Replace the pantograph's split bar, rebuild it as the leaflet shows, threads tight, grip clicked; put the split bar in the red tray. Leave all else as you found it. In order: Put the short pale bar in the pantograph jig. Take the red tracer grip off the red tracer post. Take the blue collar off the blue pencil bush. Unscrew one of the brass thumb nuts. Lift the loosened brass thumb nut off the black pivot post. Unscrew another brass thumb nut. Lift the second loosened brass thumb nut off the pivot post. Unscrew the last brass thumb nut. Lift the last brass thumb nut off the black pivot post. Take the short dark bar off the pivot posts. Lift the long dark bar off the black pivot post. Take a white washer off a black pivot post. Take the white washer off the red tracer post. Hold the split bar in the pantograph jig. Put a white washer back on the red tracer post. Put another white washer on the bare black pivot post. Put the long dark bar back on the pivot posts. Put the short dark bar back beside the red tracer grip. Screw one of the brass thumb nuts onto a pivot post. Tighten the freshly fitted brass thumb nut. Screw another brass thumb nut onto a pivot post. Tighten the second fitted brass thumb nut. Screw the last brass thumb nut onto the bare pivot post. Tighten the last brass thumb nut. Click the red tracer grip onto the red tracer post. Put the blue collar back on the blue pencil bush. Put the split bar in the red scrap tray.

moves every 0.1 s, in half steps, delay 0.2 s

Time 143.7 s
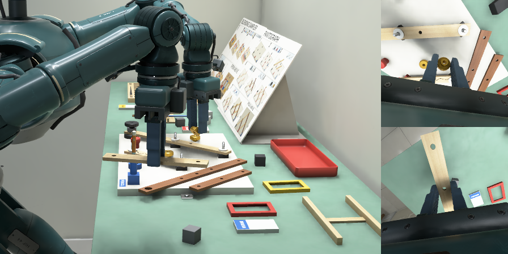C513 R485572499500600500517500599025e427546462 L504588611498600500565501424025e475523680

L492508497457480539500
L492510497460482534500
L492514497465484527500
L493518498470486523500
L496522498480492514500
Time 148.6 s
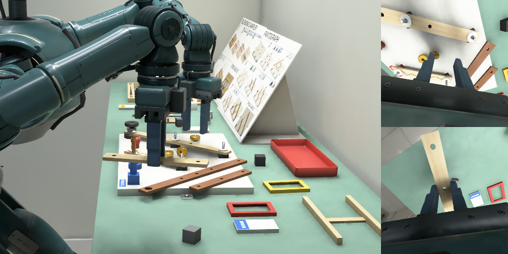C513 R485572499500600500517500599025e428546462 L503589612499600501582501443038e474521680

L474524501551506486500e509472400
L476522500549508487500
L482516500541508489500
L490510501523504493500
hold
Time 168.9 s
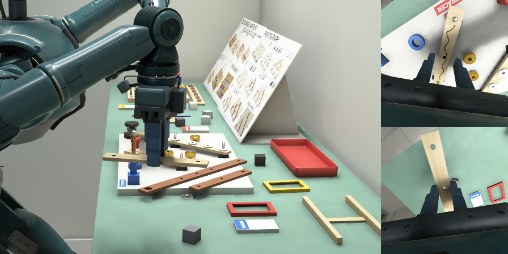C513 R485572499500600500517500599025e428547462 L481599600499600501557500582038e471506664

hold
hold
L500500500500500500481
hold
hold
hold
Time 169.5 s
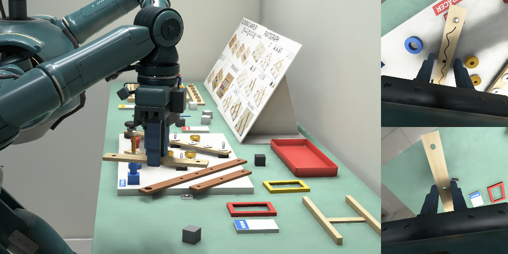C513 R485572499500600500517500599025e427546462 L481602600499600500557500582036e471507662

hold
hold
L500494500
L500482500
L500470500
L500466500
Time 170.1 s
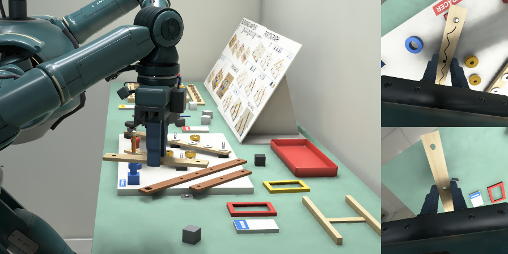C513 R485572499500600500517500599025e427546462 L481601600499600500557500582024e471506663

L502458499
L500446500
L500426500e475470516
L500410503e469466519
L495414522e466472537
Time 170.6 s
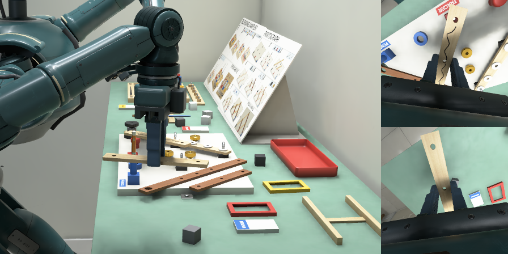C513 R485572499500600500517500599025e427546462 L481589600499600500557500582024e468503666

L493440559e464484565
L490468587e461496586
L488490600e457508594
L486498604e451516597
L486502607e446522594
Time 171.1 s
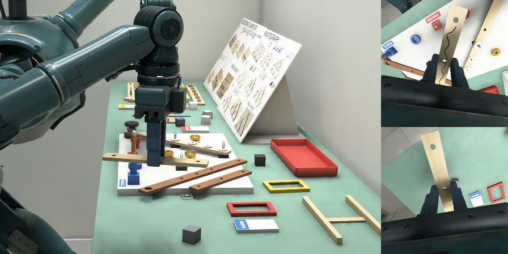C513 R485572499500600500517500599025e427546462 L479572613500600500557500582024e459497680

L486502607e440528590
L486502607e436536586
L486500607
L486500607
L487500605
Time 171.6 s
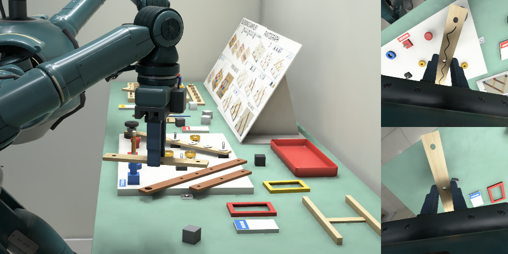C513 R485572499500600500517500599025e427547462 L475572642499600500557501582024e443504705

L487502605503498500500e426562561
L487500608e424566552
L486500607
L486502607
L489502607503500500500
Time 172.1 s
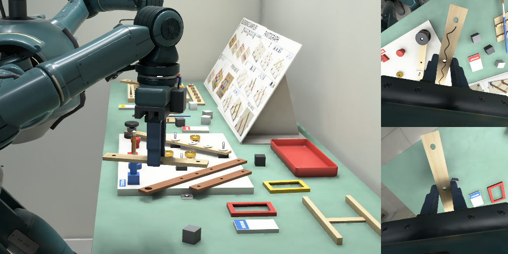C513 R485572499500600500517500599025e427546462 L471572670500600500556501583024e423521724

L487500605
L488500603
L490500587
L494500563
L496498538
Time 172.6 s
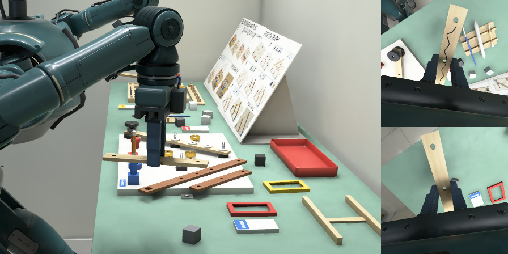C513 R485572499500600500517500599025e427546462 L468572698500600500557501582024e407542730

L499500517
L501500504
hold
hold
R498500520500502500500
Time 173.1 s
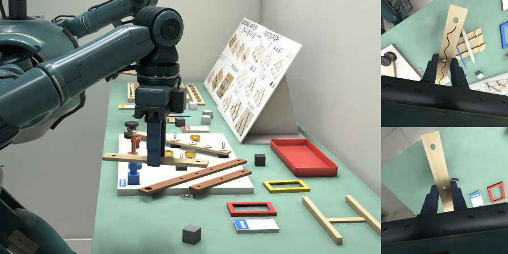C513 R485572499500600500517500599025e427546462 L467572705499600501557500582024e403547731

R498500544500504500500
R499500572500506500500
R497500595500508500500
R496502609500510500500
R495502612503512500500
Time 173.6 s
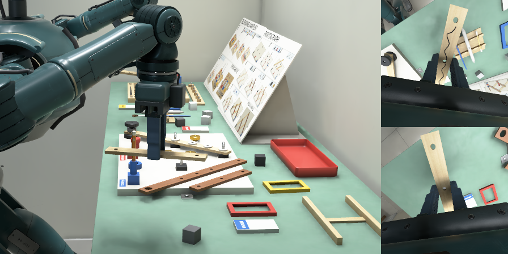C513 R485572511500600500521500598025e432545463 L467572704499600501556500583024e404547731

R494500613503512500500e585470538
R495500615502514499500e588462548
R497500613502514499500
R495500612503514500500
R495500612503514500500
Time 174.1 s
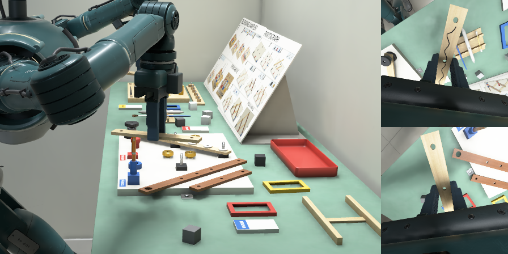C513 R483572541500600499532501595025e455537472 L467572704499600501556500583024e404547731

R495500615502516499500
R497502613502516499500e571466595
R497502613503514500500e560466601
R497500613503514500500e551472603
R497502610502514499500e543478606
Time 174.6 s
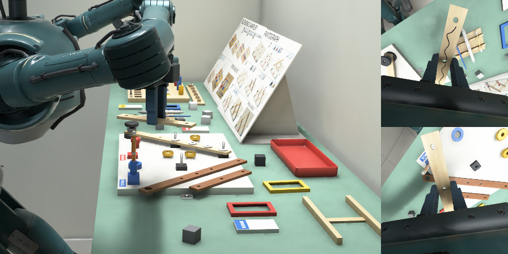C513 R482572572500600500545500589025e478528495 L467572704499600501556500583024e404547731

R497516605502512499500e535488602
R498534593502510499500e528502592
R500566558503508500500e521524556
R501588520503506500500
R501578502502504499500
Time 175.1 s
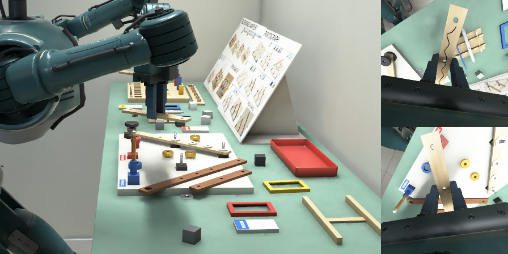C513 R481578599500600500555500584025e489524523 L467572705499600501556500583024e404547731

R500552500
R500526500
hold
hold
hold
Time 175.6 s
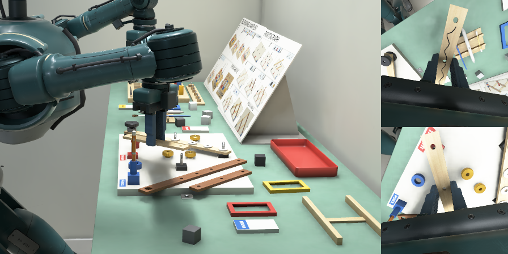C513 R481592600500600501557499582025e492532526 L467572704499600501556500583024e404547731

R502500499
R503504497
R502508496
R502510496500502500500
R503510497
R502510499
R500510500
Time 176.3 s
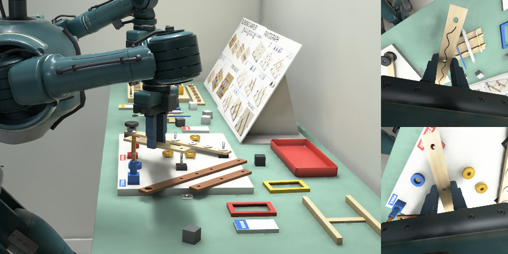C513 R481594599500600500557500582025e492533525 L467572704499600501556500583024e404547731

R500510500
R498510501
R498510501
R500512500
R500512500
